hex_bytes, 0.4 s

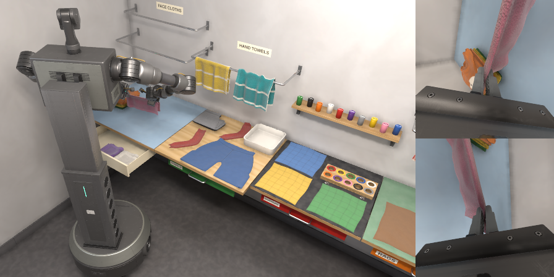R -343 1168 1998, -6 68 73, 26 -69 67, 6. L -541 1169 2073, 15 71 69, -26 70 -67, 6. Base. Camera 2112, 2 60 80, 100 -3 0

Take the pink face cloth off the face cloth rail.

7D973587A800800800EF88118D487D800800800EF3800800800
